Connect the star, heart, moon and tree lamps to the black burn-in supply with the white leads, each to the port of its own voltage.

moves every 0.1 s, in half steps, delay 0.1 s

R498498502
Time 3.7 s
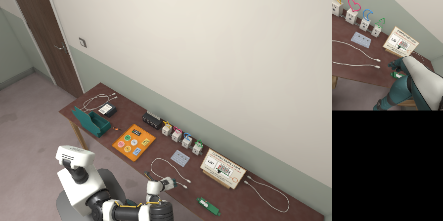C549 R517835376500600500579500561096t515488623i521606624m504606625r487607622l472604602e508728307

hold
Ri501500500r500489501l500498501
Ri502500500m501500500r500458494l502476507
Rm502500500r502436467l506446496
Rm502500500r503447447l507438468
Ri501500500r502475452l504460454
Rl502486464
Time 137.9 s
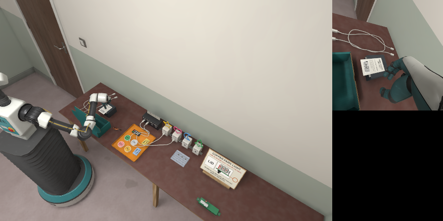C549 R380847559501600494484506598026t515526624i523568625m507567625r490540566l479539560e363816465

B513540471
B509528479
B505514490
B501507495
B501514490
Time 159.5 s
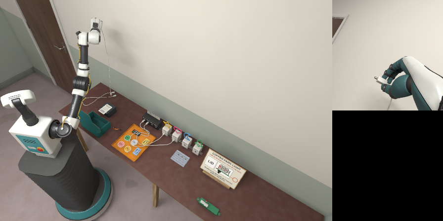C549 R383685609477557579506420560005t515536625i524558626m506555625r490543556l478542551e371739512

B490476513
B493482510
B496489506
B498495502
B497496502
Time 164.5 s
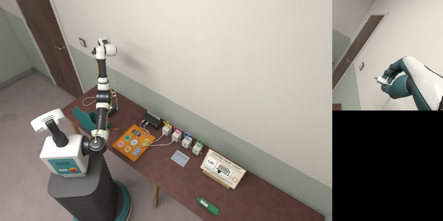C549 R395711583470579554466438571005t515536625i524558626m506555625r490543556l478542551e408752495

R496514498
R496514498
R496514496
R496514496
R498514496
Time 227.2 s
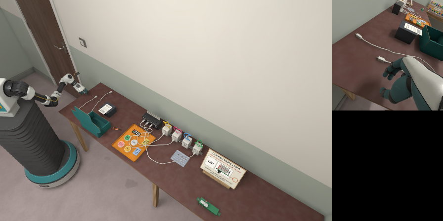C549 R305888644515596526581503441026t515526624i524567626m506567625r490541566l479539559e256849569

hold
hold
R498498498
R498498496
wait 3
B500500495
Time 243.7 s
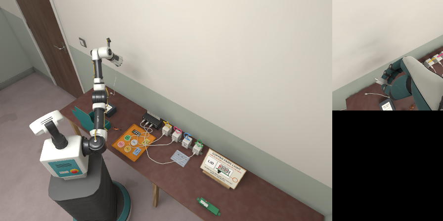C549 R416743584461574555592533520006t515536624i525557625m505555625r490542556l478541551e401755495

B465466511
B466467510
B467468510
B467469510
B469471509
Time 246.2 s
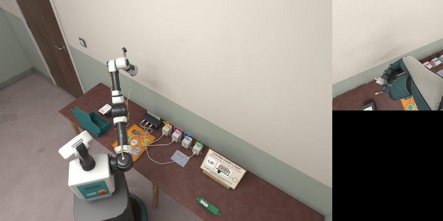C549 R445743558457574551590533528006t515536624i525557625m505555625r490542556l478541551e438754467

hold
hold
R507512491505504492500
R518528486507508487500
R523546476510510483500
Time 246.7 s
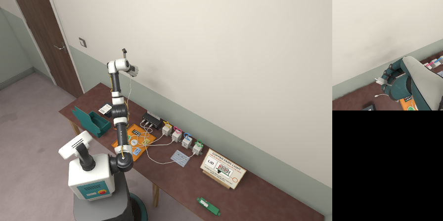C549 R446746557461575554592529526006t515536624i525557625m505555625r490542556l478541551e438758468

R528552465514512481500
R533562451518514482500
R536564441520514484500
R537570431517514488500
R538572422517514490500
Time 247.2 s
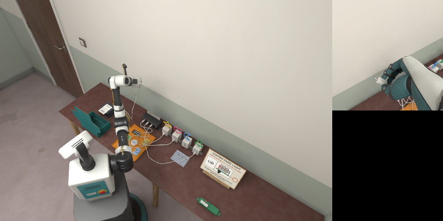C549 R456762547479570569598511518006t515536624i525557625m505555625r490542556l478541551e437791468

R539572420515514492500
R541574420513514493500
R540574424511512495500
R542576426506510497500
R541576430504510496500
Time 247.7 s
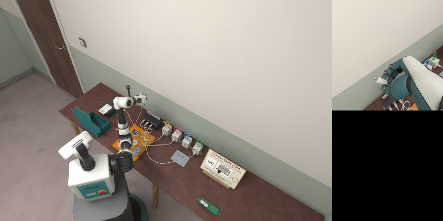C549 R469783526492561579600504507006t515536624i525557625m505555625r490542556l478541551e442823456

R545578430502512496500
R545578436500510498500
R547582438496510496500
R546582442492510495500
R548582449490510495500
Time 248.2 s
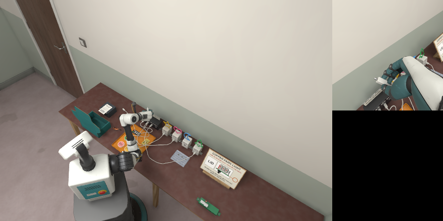C549 R482806509502561580600500497006t515536624i525557625m505555625r490542556l478541551e460845434

R549584453488508495500
R549584455486508495500
R549584459484510496500
R550586463482510498500
R554586467480512498500
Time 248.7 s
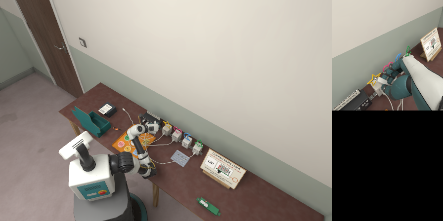C549 R497830496511569571599495489006t515536624i525557625m505555625r490542556l478541551e486850409

R558584468478512498500
R560584468478514500500
R564580468478518502500
R565576471476520501500
R568574469476520503500
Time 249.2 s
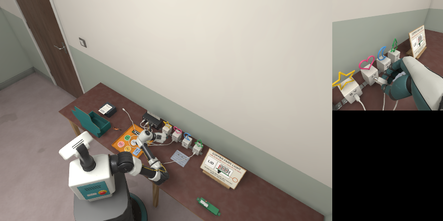C549 R515855487520582554597492477006t515536624i525557625m505555625r490542556l478541551e507839395

R570572469477522506500
R574570467477522508500
R576570468479522510500
R576568468482520514500
R571564473488520519500
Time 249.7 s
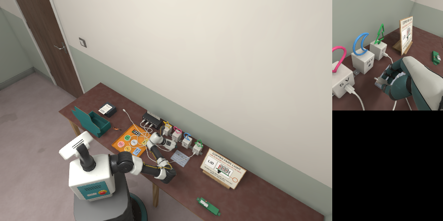C549 R534874478523592533592491461006t515536624i525557625m505555625r490542556l478541551e518828394

R565556479494520523500
R549542489498516524500
R536528498502514520500
R520514502505508513500
hold
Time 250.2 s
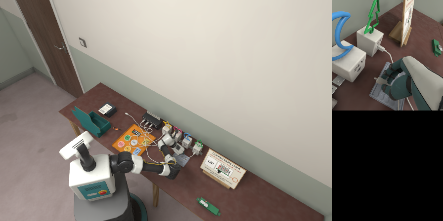C549 R550889474507596526584508446006t515536624i525557625m505555625r490542556l478541551e525817397

R498496500500500502500
hold
hold
hold
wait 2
R496498502
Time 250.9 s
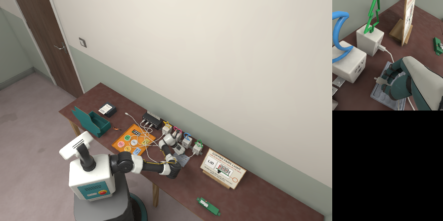C549 R551890474506596526583510446006t515536624i525557625m505555625r490542556l478541551e526816398

hold
hold
R505496507494504503500
R510494515485508507500
R512496521481512512500
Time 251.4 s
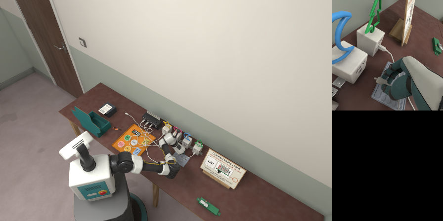C549 R552890475505597523582509444006t515536624i525557625m505555625r490542556l478541551e525818399

R511496525478512514500
R512496523483510510500
R508498519487506507500
R508498517
R508496515
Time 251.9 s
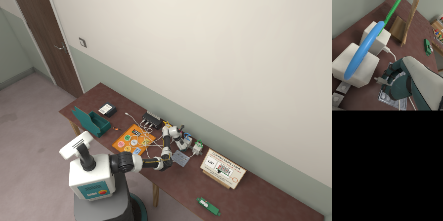C549 R555890481496600507576508436006t515536624i525557625m505555625r490542556l478541551e513829415

R507494509
hold
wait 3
R498496498
hold
R498494498
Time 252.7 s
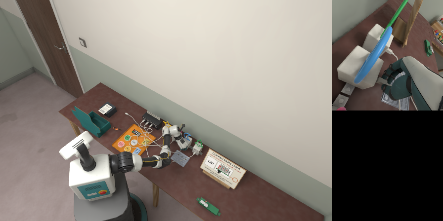C549 R556890482496600507576507436006t515536624i525557625m505555625r490542556l478541551e510829419

hold
hold
hold
R498498500
R500498500
R500498502
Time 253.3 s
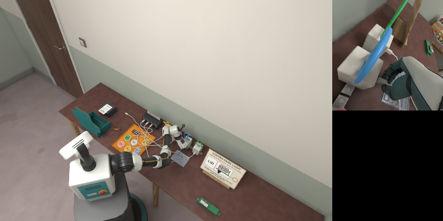C549 R556890483496600507576507436006t515536624i525557625m505555625r490542556l478541551e510829419

R502496504
R502496504
R502496504
R502496502
hold
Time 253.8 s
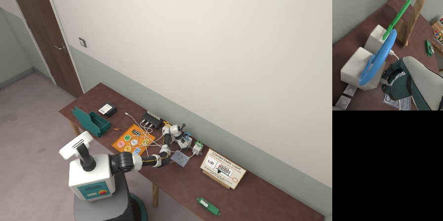C549 R557890484496600507576507436005t514536624i525557625m505556625r490542556l478541551e508829421

hold
R501494506
R503494510
R503494512
R505494515
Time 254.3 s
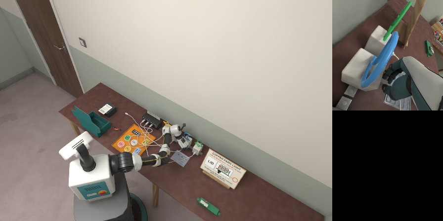C549 R558890484496600507576507436005t513536623i524557625m505555625r490542556l478541551e508829423

R504494517
R504492519
R504492519
hold
hold
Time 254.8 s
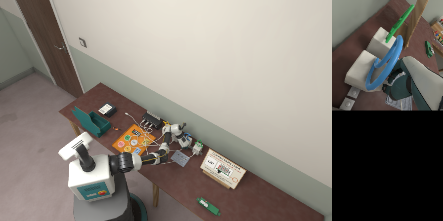C549 R559890486496600506576507435005t513536623i524557625m505556625r490542556l478541551e505829427

hold
R497492506
R496494502
R494494497
R493494493
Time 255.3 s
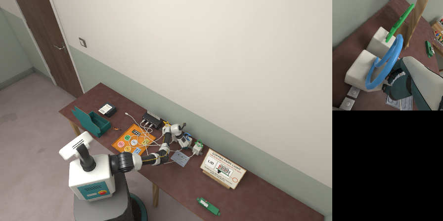C549 R558890486496600507576507436005t514536623i525557625m505556625r490542556l478541551e506829425

R492496495
hold
hold
Rt503521492i497488496m500491496r500501500l500501500
Rt502509497i498497498m501499498r500499502l500500502
Rt501495500i499506499m501509500r500499505l501498506
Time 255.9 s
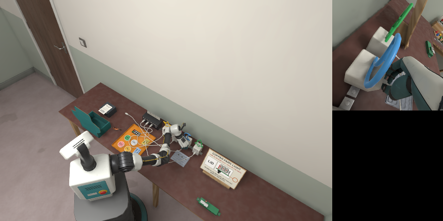C549 R558890485497600507576507436006t515536624i525558626m505556625r490542556l478541551e507829423

R494496495t500490501i500509500m501511501r500498509l501498507
Rt500489501i500509500m500511501
Ri499506501m500506501l500500503
Rt500498500i499502500m500502500r500500502
hold
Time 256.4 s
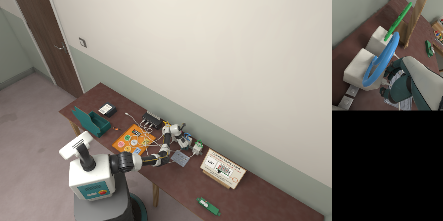C549 R558890485497600507576507436028t515526624i524568626m506568625r490540565l479539559e507829423

R496484496i500499500
R493466491
R482458496500498498500
R469460513500494498500
R448466537503484494500
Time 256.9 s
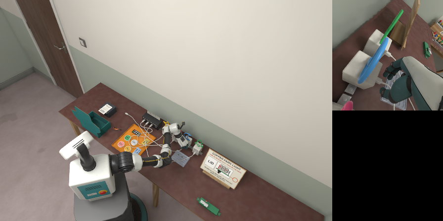C549 R555884485497600507577507437026t515526624i524568626m506568625r490540566l478539559e511828420

R424472558503472490500
R406472573505466486500
R395468580506464484500
R392466575508466483500
R394466567508468483500
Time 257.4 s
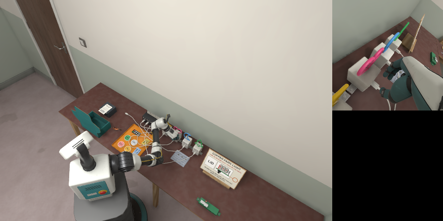C549 R532876503506599512592499461026t515526624i524567626m506568625r490540566l478539559e497836426

R412470553505474486500
R436476536505482490500
R460484520503488494500
R483492506
hold
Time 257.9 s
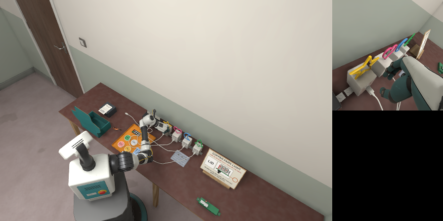C549 R514870514513598517597491478026t515526624i524567626m506568625r490540566l478539559e479842432

hold
hold
hold
B505504504
B515510510
B525516516
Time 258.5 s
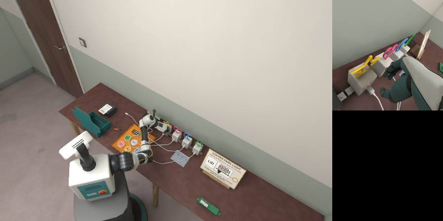C549 R514870514512598518597492479026t515526624i524567626m506568625r490540566l478539559e478842433

B532521522
B538526526
B541528528
B540528528
B537526526
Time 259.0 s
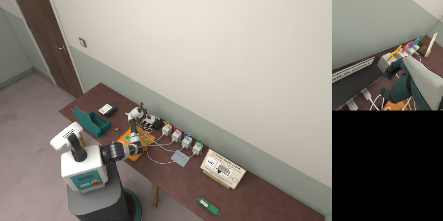C549 R484870537511598519599491487026t515526624i524567626m506568625r490540566l478539559e456842452

B532522522
B525516517
B516510511
hold
hold
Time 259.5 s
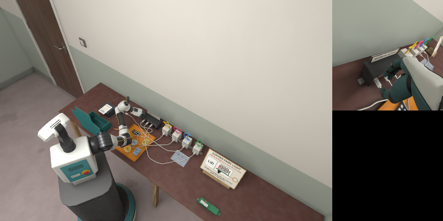C549 R457870555510598519599491494026t515526624i524567626m506568625r490540566l478539559e437842467

hold
hold
hold
hold
hold
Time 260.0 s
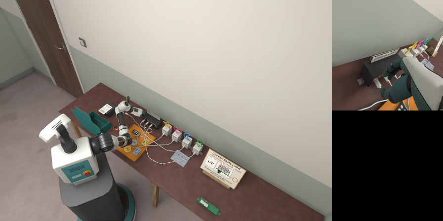C549 R458870554509598520599491494026t515526624i524567626m506568625r490540566l478539559e436842468

hold
hold
hold
R490498503500490500500
R477500512500478500500
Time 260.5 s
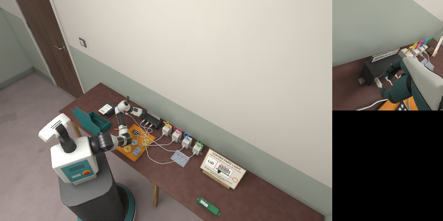C549 R457870554510598519599491494026t515526624i524567626m506568625r490540566l478539559e436842468

R462502520502464498500
R451504525504452496500
R443506528505446494500
R441504530505444492500
R441506530507444493500
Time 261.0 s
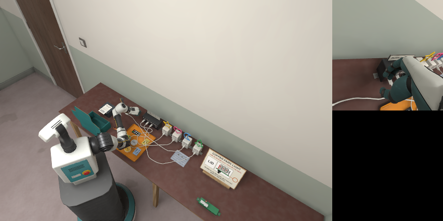C549 R446872561504597524595489530026t515526624i524567626m506568625r490540566l478539559e433845464

R441510528507444491500
R443514526507444489500
R449520523507446489500
R460530518507458489500
R472538515505472492500
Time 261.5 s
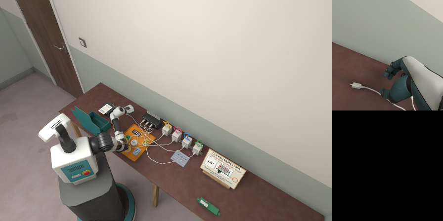C549 R431876569500596530565478573026t515526624i524567626m506568625r490540566l478539559e431849458

R485544512502484496500
R495540512
R497522506
R498504502
hold
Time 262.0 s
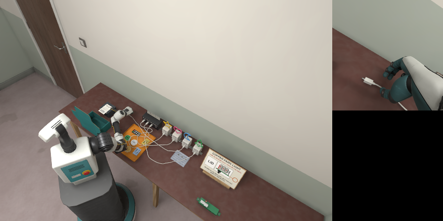C549 R427886573499595531553474580026t515526624i524567626m506568625r490540566l478539559e428849458

hold
R497500506492500501500
R492506515482498502500
R487514527471496505500
R485520533465496506500
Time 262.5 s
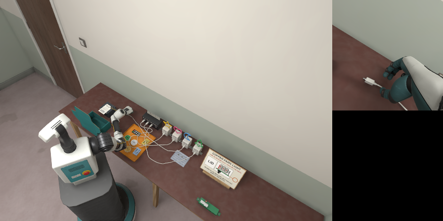C549 R426887575498597525553479582026t515526624i524567626m506568625r490540566l478539559e426847462

R487520529471496505500
R490522519482498502500
R493524509492500501500
R496524502
R498520498
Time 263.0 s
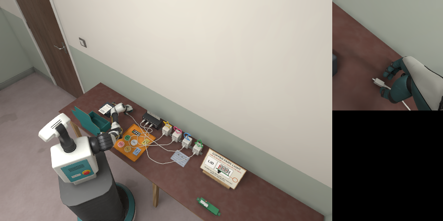C549 R423895581494600503552500586026t515526624i524567626m506568625r490540566l478539559e418837477

R498514498
hold
R498502496
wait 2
Rt500504500i500494500m500496501
hold
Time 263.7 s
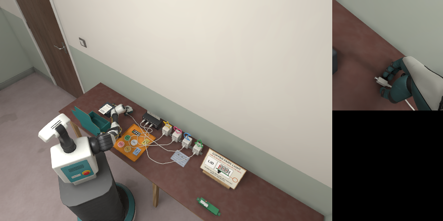C549 R423898581494600504552500586026t515526624i524567626m506567625r490540566l478539559e417835478

Rt500504500i500494500
Rt500504500i500494500m500495500
Ri500494500m500495500
Rt500504500i500494499m500495500
Rt500504500i500493499m500496500
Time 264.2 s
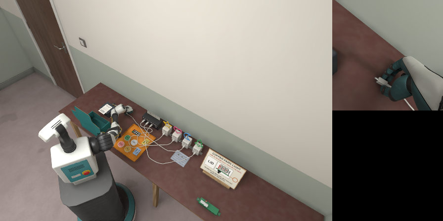C549 R423898581494600504551499586013t515532624i524559626m506561625r490540566l478539559e416835479

Rt500499500i500499499m500496500
Rm500496501
Rm500496501
Rt500506499i499497500m500500499
Rt501517495i498492498m500497497r500500498l501500499
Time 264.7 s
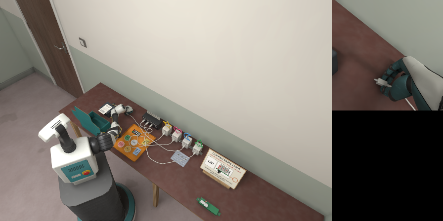C549 R423898581494600504551499586011t515530625i524557625m506556625r490540566l478539559e417835479

Rt502526491i498488496m499493495r500500497l501500497
Rt503526489i497487494m499490495
Rt503525490r500500497
Rr500500497l501500498
Rl500500498
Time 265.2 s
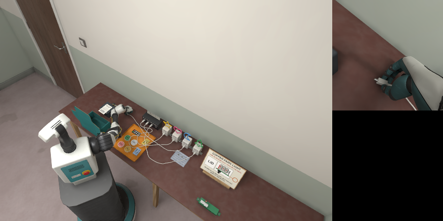C549 R423898581494600504552500586006t514535624i523556625m506556624r490540563l479539556e416835478

Ri498486495r500500497l500500498
Rm499490496l500500498
R501490494r500501497l500501498
R501470494
R499450486i497486494m500489495r500501498l500501498
